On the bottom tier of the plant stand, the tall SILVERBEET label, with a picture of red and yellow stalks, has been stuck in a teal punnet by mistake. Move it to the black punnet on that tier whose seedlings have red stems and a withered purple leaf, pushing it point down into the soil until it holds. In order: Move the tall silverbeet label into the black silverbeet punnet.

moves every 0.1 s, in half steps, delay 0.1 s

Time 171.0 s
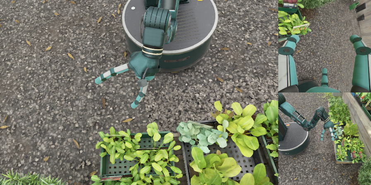C565 R471657333427565478444462573148t500416653i573542653m427542653e513667397

R500536500e499538498
R500538500e500540500
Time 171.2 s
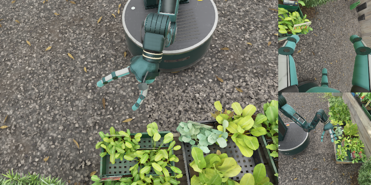C565 R471660333427564478444462574148t500416653i573542653m427542653e513669397

R500538500e500540500
R500540500e500540500
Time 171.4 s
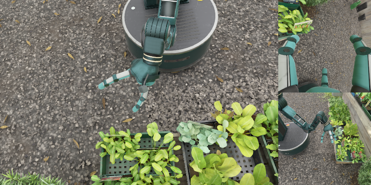C565 R471666333427564478444462574148t500416653i573542653m427542653e513676397

R500540500e500542500
R500534500e500538496
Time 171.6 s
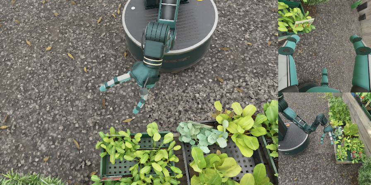C565 R471670333427564478444462574148t500416653i573542653m427542653e513680397

R500520500e497526492
hold
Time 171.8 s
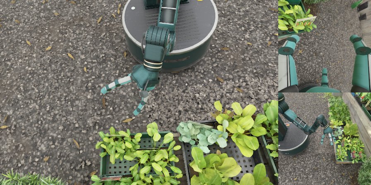C565 R471674333427564478444462574148t500416653i573542653m427542653e512683396

hold
hold
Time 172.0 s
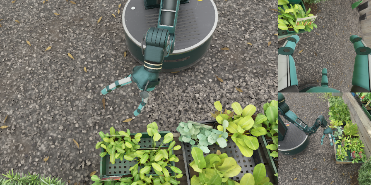C565 R471674333427564478444462574148t500416653i573542653m427542653e512683396

hold
hold
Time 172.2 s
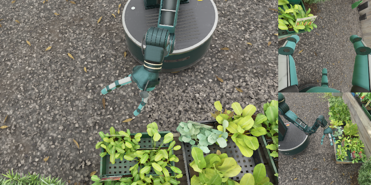C565 R471674333427564478444462574148t500416653i573542653m427542653e512683396

R493498485501502497500t500505500i496498500m504498500
R487494468501504494500t500511500i491495500m509495500
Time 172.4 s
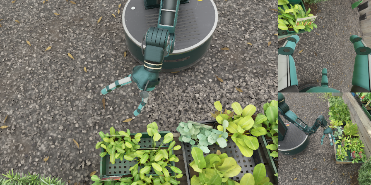C565 R470674331427565478444462574148t500417653i572541653m428541653e512683395

R481490448504506491500t500511500i490494500m510494500
R474490433503506486500t500509500i491495500m509495500
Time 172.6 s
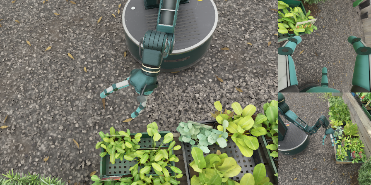C565 R468673326429568481445463575132t500426653i564537653m436537653e510678391

R467494419504508483500t500506500i491495500m509495500
R465502411505510482500t500505500i491495500m509495500
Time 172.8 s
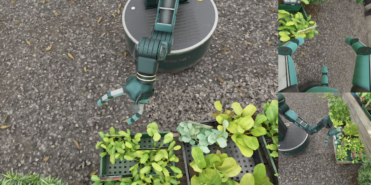C565 R465672318432572484445465576121t500430653i560534653m440534653e507670386

R469514413504508483500t500505500i491495500m509495500
R469528422502506485500t500507500i491495500m509495500
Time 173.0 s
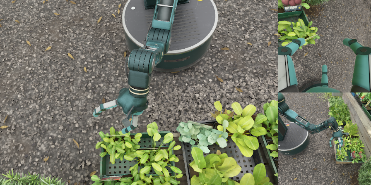C565 R462673308437577489446467577111t500433653i554531653m446531653e504660381

R475534435500504488500t500508500i490494500m510494500
R481532448500504493500t500508500i490494500m510494500
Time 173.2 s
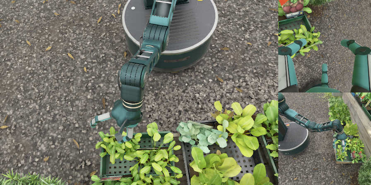C565 R459677301440580491446468578099t500438653i548528653m452528653e502651378

R486526464501502494500t500508500i490494500m510494500
R489518476500500496500t500508500i490494500m510494500
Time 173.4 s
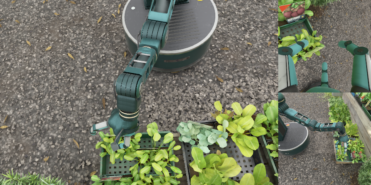C565 R457680297442581493447469579086t500443653i542524653m458524653e501644376

R494510487t500508500i490494500m510494500
Rt500508500i489494500m511494500
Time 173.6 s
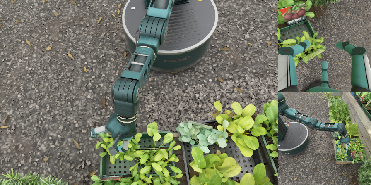C565 R457681296442581492446469579074t500448653i536521653m464521653e501641376

Rt500511500i489494500m511494500
Rt500512500i489493500m511493500
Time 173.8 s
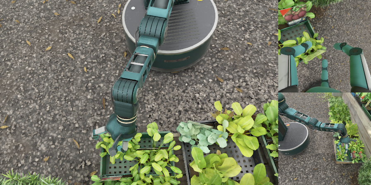C565 R456681295442581492446470579060t500454653i530517653m470517653e501641376

Rt500513500i489493500m511493500
Rt500513499i494497499m506497499
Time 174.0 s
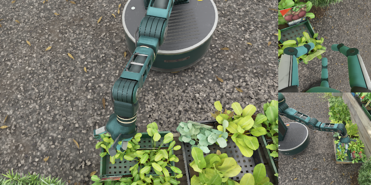C565 R456681295442581492446470579044t500462653i523514653m477513653e501641376

Rt500513499i494497499m506497499
Rt500513500
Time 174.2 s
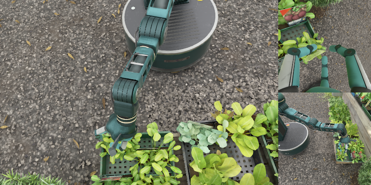C565 R456681296442581492446470579034t500471652i520512652m480512652e501641376

Rt500503499i493496498m507496498
Rt500501500i499500500m501500500
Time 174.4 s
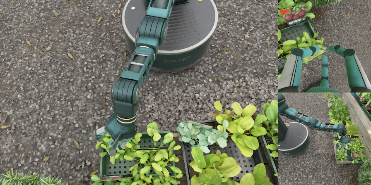C565 R456681295442581492446470579025t500477652i517510652m483510652e501641376

R499504503t500503500
R494516509500502500500t500510497i491495496m509495496
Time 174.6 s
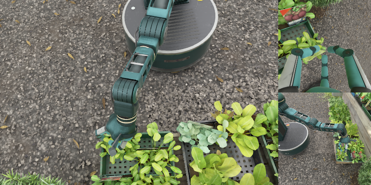C565 R456682296442581492446470579025t500476652i517510652m483510652e501642376

R487526513t500500501i501500501m499500501
R484528512499502498500t500500501i500500501m500500501
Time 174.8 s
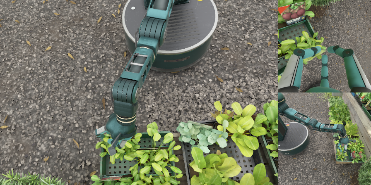C565 R455685297442581492447470579015t500482651i513507650m487507650e500645377

R485526510i505503502m495503502
R485522507
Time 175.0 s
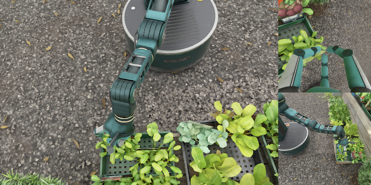C565 R453687298443582492447471580021t500479653i516509652m484509652e499647378

R489516505
hold
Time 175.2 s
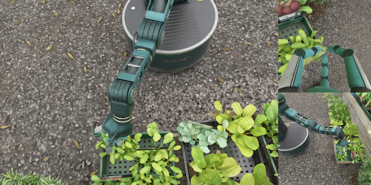C565 R452689299443582492447471580023t500480653i517510652m483510652e498648378

hold
Rt500501500i499500500m501500500
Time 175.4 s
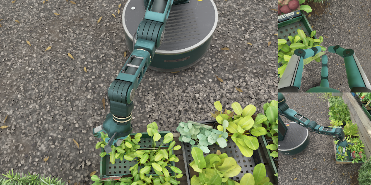C565 R452689299443582492447471580023t500480653i517510652m483510652e498648378

R500500500t500505500i496498500m504498500
Rt500505500
Rt500505500i496498500m504498500
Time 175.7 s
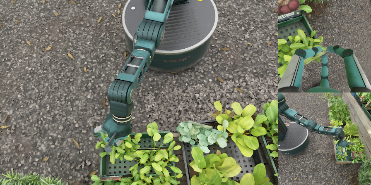C565 R452690299443582492447471580017t500484653i515509652m485509652e498648378

Rt500505500i496498500m504498500
Rt500505500i496498500m504498500
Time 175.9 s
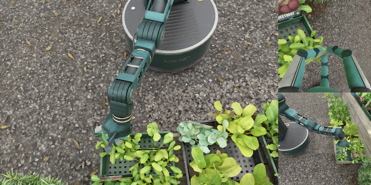C565 R452690299443582492447471580013t500486653i513508652m487508652e498648378

Rt500505500i496498500m504498500
Rt500505500i496498500m504498500
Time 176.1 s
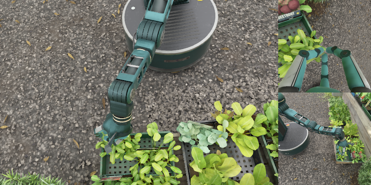C565 R452690299443582492447471580007t500490653i511506652m489506652e498648378

Rt500505500i496497500m504497500
Rt500505500i496497500m501500500
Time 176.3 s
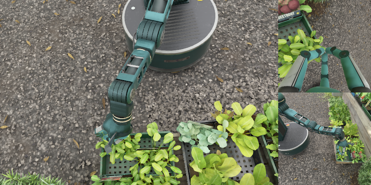C565 R452690299443582492447471580003t500492653i509505653m490506653e498648378

Rt500501500i497498500
Rt500504498i495497497m506497497
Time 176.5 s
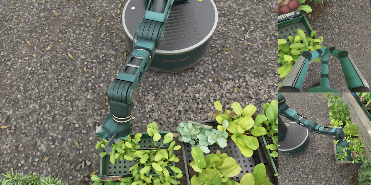C565 R452690299443582492447471580002t500493654i508505654m490506653e498648378

Rt500506496i492496495m509495495
hold
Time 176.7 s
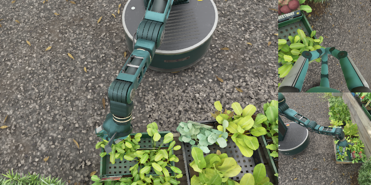C565 R452690299443582492447471580000t500493653i508504653m491505653e498648378

Rt500507497m508495496
Rt500507497i493496496
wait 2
R500492500
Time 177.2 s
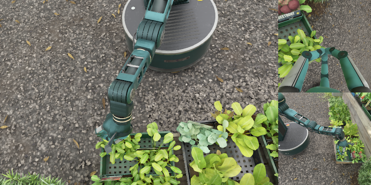C565 R452689299443582492447471580000t500493653i507504653m492505653e498648378

R500482500
R500470500
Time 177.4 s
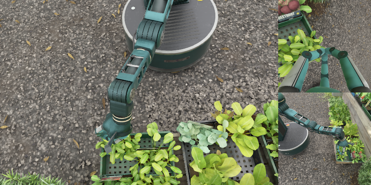C565 R452688299443582492447471580000t500493653i507504653m492505653e498647378

R500460500
R502448503
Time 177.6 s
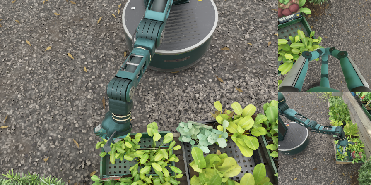C565 R452684299443582492447471580000t500493653i507504652m492505653e498646378

R506436506t500505497i495497497m505496497
R510432508
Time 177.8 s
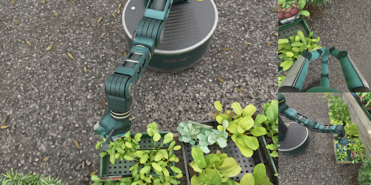C565 R453677299443582492447471580000t500493653i507504652m492505653e498644377

R511436510
R510448508m505496497
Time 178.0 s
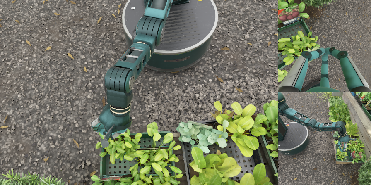C565 R454670300443582492447471580000t500493653i507504652m492505653e498642377

R506464506m505496497
R502480503
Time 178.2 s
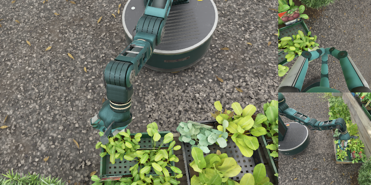C565 R454665301443582492447471579000t500493653i507504652m492505653e498640376

hold
hold
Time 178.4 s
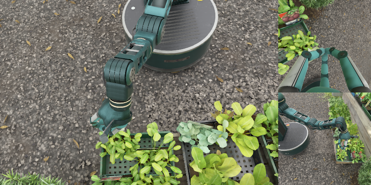C565 R454664301443582492447471580000t500493653i507504652m492505653e498640376

hold
R518500503502500499500m505496497
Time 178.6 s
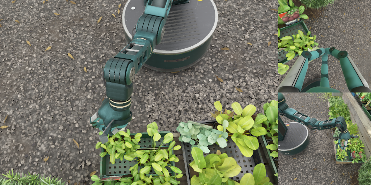C565 R454664301443582492447471579000t500493653i507504652m492505653e498640376

R540498507m504496497
R564498511503500498500m504496497
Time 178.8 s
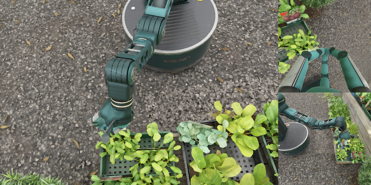C565 R459664302443582493447470579000t500493653i507504652m492505653e500642376

R579498516m504496497
R593496519504500500500t500505498i496498498m504496498
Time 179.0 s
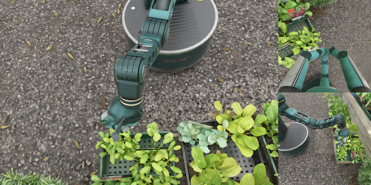C565 R467664304444583493446470579000t500493653i507504652m492505652e505645376

R600496519505500497500m504496498
R602496518505500497500m504496498
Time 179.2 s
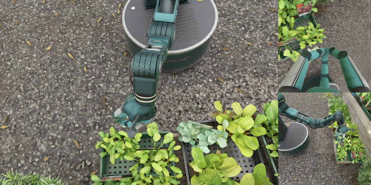C565 R478664306445583495446469578000t500493653i507504652m492505653e511649375

R603498520505500497500i495497497m505495497
R602500518505500497500i496498498m504496498
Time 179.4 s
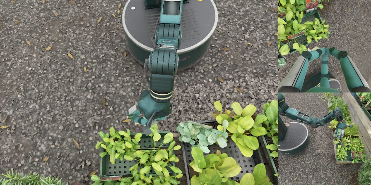C565 R489663308445584496445468578000t500493653i507504653m492505653e517651375

R602498515505500497500m504496498
R603500513505500497500m504496498
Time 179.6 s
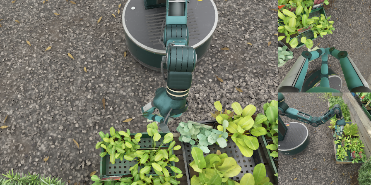C565 R500663309446584497445468577000t500493653i507504653m492505653e524652375

R605502512505500497500m504495497
R602504508505500497500m504495497
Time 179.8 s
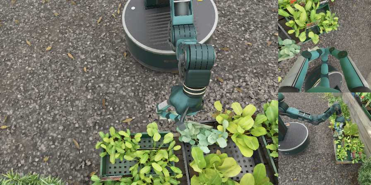C565 R512663311447585498444467576000t500493653i507504653m492505653e530652375

R603504505505500497500m504495497
R605504504505500497500t501505498m503495498
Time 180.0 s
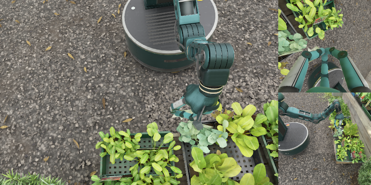C565 R523664311448586500444466576000t500493653i507504653m492505653e537651375

R604506503505500497500t501505498m503495498
R602508499504498495500t501505498m503495498
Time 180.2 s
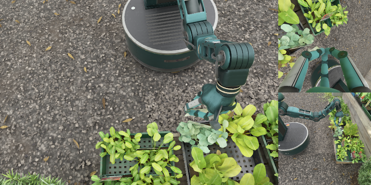C565 R534665312449586502444465575000t500493653i507504653m492505653e543649376

R603508498t501505497m503495497
R603508498503500498500t501505497m503495497
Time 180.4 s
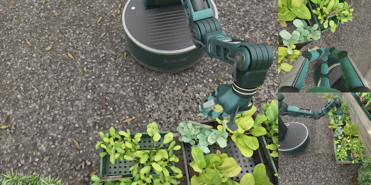C565 R546665312450587502443465574000t500493653i507504653m492505653e549646376

R602510499505500497500t501505497m503495497
R589508498t501505498m503495498
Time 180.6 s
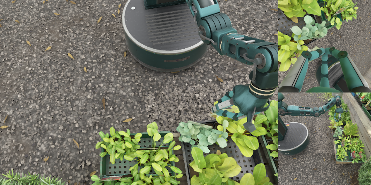C565 R554666312451587504443464574000t500493653i507504653m492505653e553643377

R574506498502498496500t501505498m503495498
R553504497t501505498m503495498
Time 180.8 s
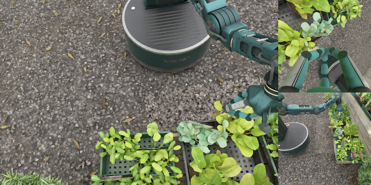C565 R565667311452587505442464573000t500493653i507504653m492505653e560635378

R532502498t501505498m503495498
R514502500t501505498m503495498
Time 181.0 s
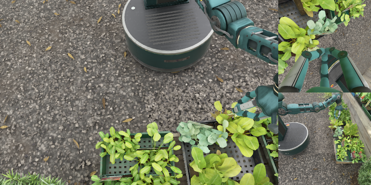C565 R569668311452588505442464573000t500493653i507504653m492505653e561632378

R504500500m504495498
Rt501505497m504495497
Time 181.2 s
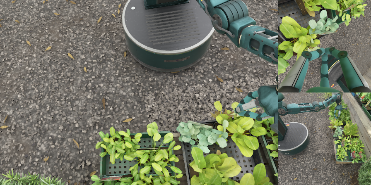C565 R570668311452588505442464573000t500493653i507504653m492505653e562632378

Rt501505497m504495497
R500500500t501505497m503495497
Rt501505498m503495498
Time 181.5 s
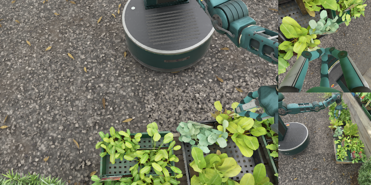C565 R570668311452588505442464573000t500493653i507504653m492505653e562632378

R500502500t501505498m503495498
R500514500t501505498m503495498
R500530500m503495497
